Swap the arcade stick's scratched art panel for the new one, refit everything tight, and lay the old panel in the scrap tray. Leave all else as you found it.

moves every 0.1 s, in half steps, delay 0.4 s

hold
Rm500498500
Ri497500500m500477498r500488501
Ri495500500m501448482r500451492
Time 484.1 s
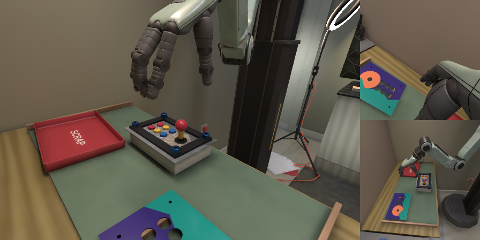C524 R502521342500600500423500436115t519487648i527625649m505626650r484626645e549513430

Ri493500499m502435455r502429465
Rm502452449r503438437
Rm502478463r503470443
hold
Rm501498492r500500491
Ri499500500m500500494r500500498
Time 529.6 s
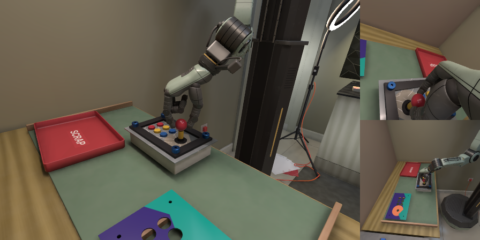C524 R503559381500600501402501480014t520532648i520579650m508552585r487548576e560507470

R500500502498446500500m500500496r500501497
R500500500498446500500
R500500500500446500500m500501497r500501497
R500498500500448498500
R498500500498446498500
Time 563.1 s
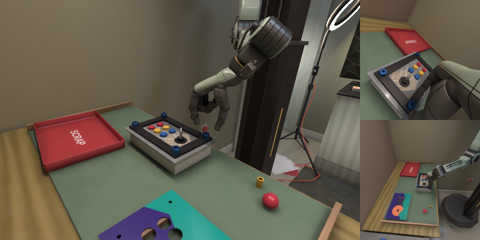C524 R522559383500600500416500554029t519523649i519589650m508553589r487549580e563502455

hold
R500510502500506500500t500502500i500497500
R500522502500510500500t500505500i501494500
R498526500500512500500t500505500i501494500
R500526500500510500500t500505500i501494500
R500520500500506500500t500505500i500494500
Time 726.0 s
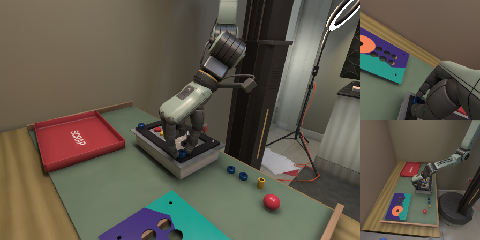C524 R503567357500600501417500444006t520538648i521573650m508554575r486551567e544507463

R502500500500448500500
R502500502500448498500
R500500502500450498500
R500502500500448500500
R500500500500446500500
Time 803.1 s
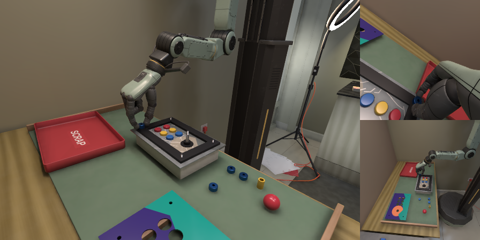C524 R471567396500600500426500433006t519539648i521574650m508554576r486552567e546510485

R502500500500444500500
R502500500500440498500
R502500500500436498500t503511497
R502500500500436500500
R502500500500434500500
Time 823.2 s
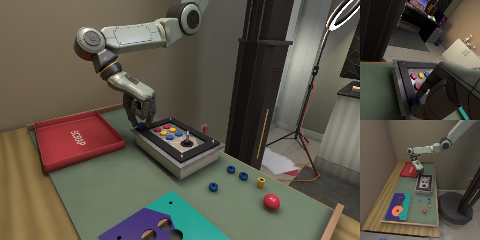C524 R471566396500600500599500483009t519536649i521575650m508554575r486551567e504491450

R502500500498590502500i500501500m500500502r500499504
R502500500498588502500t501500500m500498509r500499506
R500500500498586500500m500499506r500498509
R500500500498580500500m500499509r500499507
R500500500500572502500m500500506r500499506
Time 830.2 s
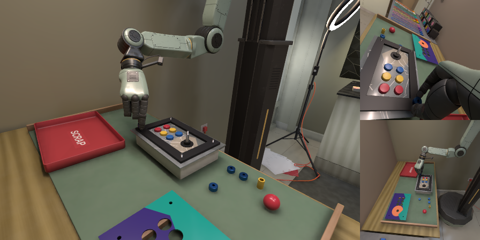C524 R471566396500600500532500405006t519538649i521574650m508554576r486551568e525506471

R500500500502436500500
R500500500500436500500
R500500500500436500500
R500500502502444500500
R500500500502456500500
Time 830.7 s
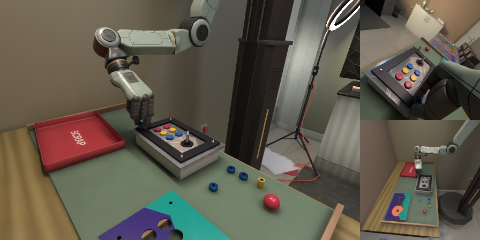C524 R471566396500600500582500443006t520538649i521574650m508554576r486551568e510498459

R500500500500476500500
R500500502500492500500t501510497i502490497
hold
R500500500
Rt501509498
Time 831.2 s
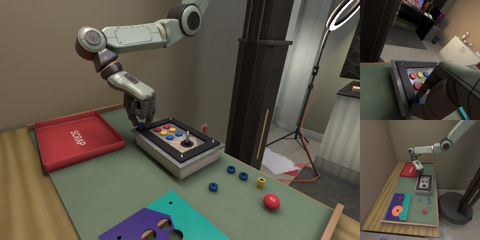C524 R471566396500600500600500491007t521538649i521574650m508554576r486551568e503490448

R500500500500502500500t500504499i500496499
R500500500500504500500t500499500i499500500
R500500500500510500500i500501500
R500500502500520500500t500499500i500501500
R500500502500538500500i500501500
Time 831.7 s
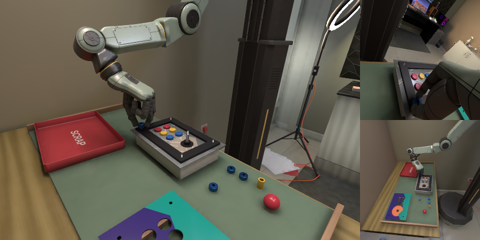C524 R471566396500600500600500492007t520538649i521573650m508554576r486551568e503490448

R500500500500556500500t501498500i500502500
R500500500500574502500t500496500i499504500
R500500500500586502500
R502500502498590500500t500499500m500499505r500498504
R502500502498588500500r500497507
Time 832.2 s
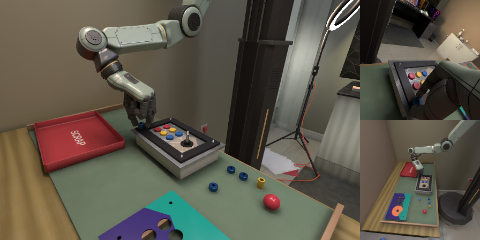C524 R471566396500600500595500469010t520536649i521575651m508554576r486551568e507495455

R500502500498586500500t500501500m500499510r500497508
R500502500498580502500r500499507
R500500500500574502500r500500505
R500500500500570502500i500499499m500500503
R500500500500564502500m500500503r500500502
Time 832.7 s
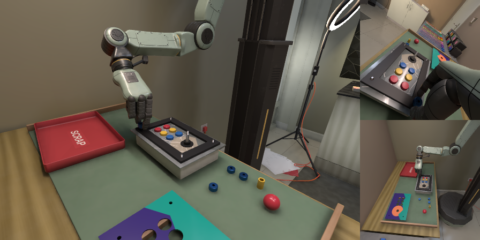C524 R471566396501600501535500406014t520533649i520580651m508552581r487548574e526506472

R500500500500556502500
R500500498498554502500m500501502
R500502498500552502500
R500502500500552502500
R500500500500550502500
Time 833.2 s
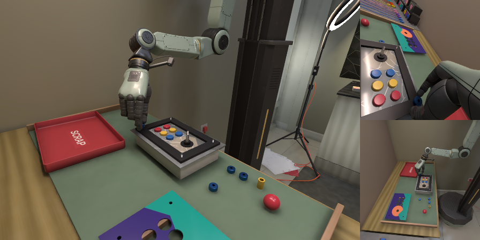C524 R471566396501600500472501404013t520533649i520579650m508552588r487548579e541510481

R502500500500550502500
R500500500500550500500
R500500500500550500500
R500500500500552500500
R500500498500554500500
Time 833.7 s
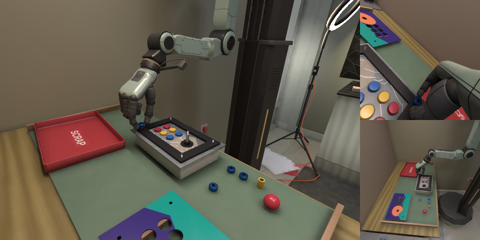C524 R471566396500600500429500430014t520533649i520579650m508553589r487548579e546510485

R500500498502554500500
R500500500502554500500
R500500500500560500500
R500500498500568500500
R500500498502570500500
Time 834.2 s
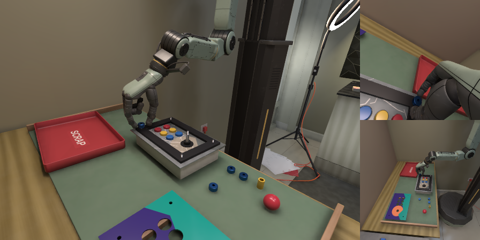C524 R471566396500600499405500468014t520533649i520579650m508553589r487548579e545510481

R500500498502576498500
R500500498500582498500
R500500500502580498500
R500500500502574498500
R500500500502558498500
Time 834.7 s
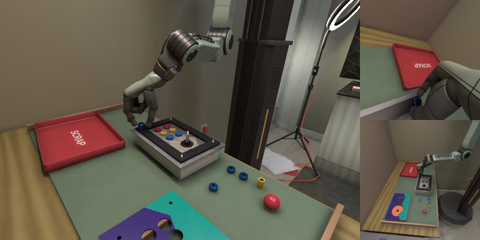C524 R471566396500600499407500538014t520533649i520579650m508553589r487548579e539507466

R502500500502530498500
hold
R500498500500502498500
hold
hold
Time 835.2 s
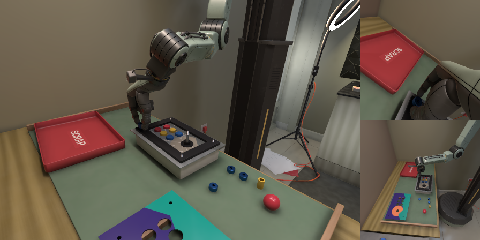C524 R471566396499600500442500582014t520533649i520579650m508553589r487548579e531501450

R500502500
hold
R500502502
hold
hold
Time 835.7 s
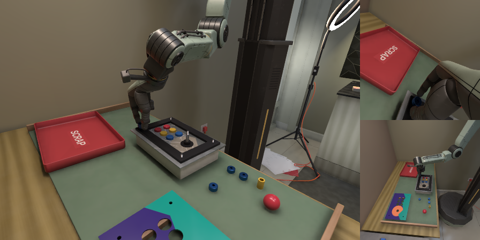C524 R471566396500600500444500583014t520533649i520579650m508553589r487548579e530501449

Rt500501500
R500500500500498500500t499505500i500497500
R500500500500496500500i500496500
R500500500500496500500t500505500
R500500500500492500500t500500499i500496501
R500500500500486500500i500496500
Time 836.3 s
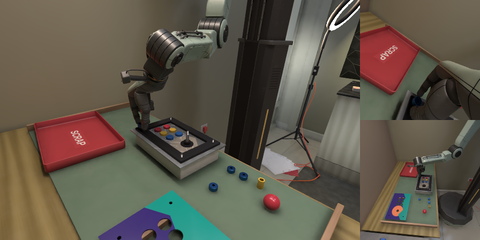C524 R471566396500600500444500583012t520534649i520578650m508553589r487548579e530501450

R500500500500478500500t500505499i500497499
R502500500500470500500t501511498i501493497m500500496r500501497
R502500500500460500500t501515497i502489496r500500496
R500500500498450500500
R500498502498442500500i502488497m500500496r500500497
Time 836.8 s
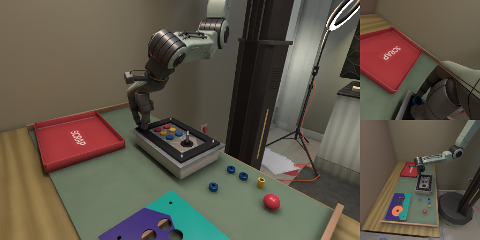C524 R471566396500600500436500577009t519536648i521575651m508553589r487548579e532502453

R500500502498436502500i502487496m500500496r500500497
R498500500498436502500r500500497
R500500500500436500500i502488496m500500496r500501497
R500500500500434500500r500501497
R500500500498434500500
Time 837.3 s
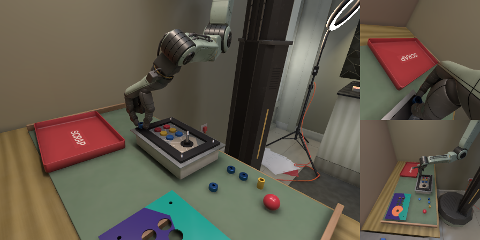C524 R471566396501600500408501540006t520539649i521575650m508553584r487549575e539507467

R500500500498438500500m500500497r500501497
R500500500498442500500
R500500500498446500500
R500500500498448500500m500501498r500501498
R500500500498448500500
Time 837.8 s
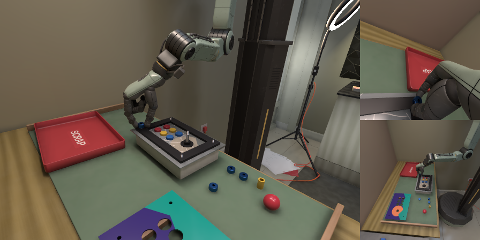C524 R471566396501600501402501478006t520539649i521574650m508553579r487549570e545510481

R500500500500450500500
R500500500500450500500
R500500500500450500500
R500500500500448500500
R500500500500446500500
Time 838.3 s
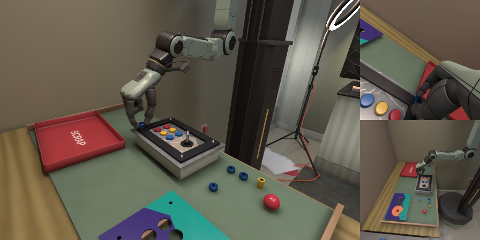C524 R471566396500600500429500429006t519539649i521574650m509554576r486551567e546510485

R502500500500444500500
R502500500500442498500
R500500500500438498500
R500500500500434500500
R502500500500434500500
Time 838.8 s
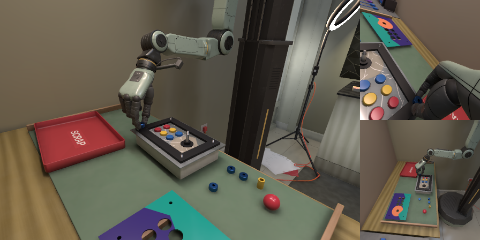C524 R471566396499600500473500404006t519539649i521574650m509554576r486551567e541510481

R500500500500434498500
R500500500500434498500
R502500500502434500500
R502498500502434500500
R502500500502434498500
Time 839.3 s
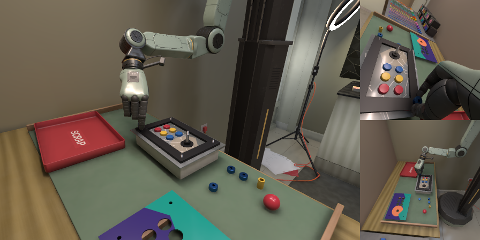C524 R471566396499600500528500404006t519539649i521574650m509554576r486551567e526506472

R502500500500436498500
R502498500500436500500
R502500500502434500500t502513496i501490497r500501500
R502500500502440500500
R502498500500454500500
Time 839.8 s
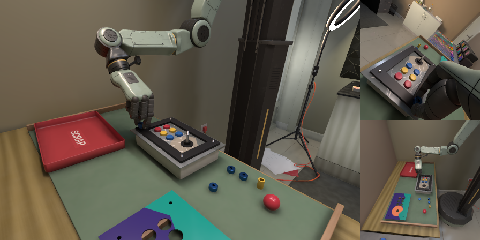C524 R471566396500600500584500445006t519539649i521574650m509554576r486551567e511498460

R502498500500470500500
hold
R502500502502498500500
hold
hold
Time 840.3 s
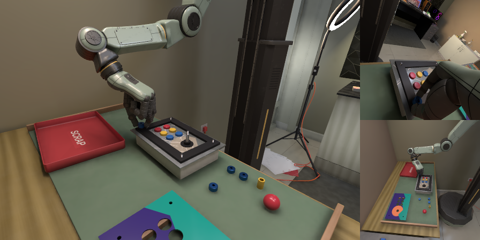C524 R471566396500600499599500489006t520539649i521574650m509554576r486552567e503490449

R500500500500500500500
hold
hold
hold
R500500500500500500500
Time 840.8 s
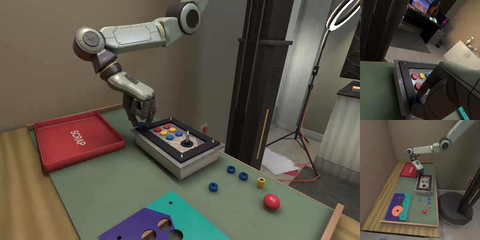C524 R471566396500600500600500493006t520539649i521574650m509554576r486552567e503489448

hold
hold
hold
R502500502500502500500t501509497i501493498
R502500502500506502500t500503499i500498499
R502498502500514502500t500499500i500501500
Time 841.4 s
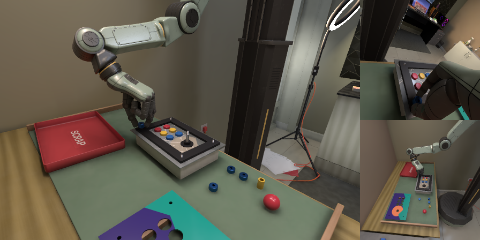C524 R471566396501600500600499493006t520539648i521574650m509554576r486552567e502489448

R502498502500524500500
R502500502500542500500i500501500
R500500500500560500500t501500500
R500500500500576500500t501498500i499503500
R500500500498588500500
R502500502498592500500i500501500
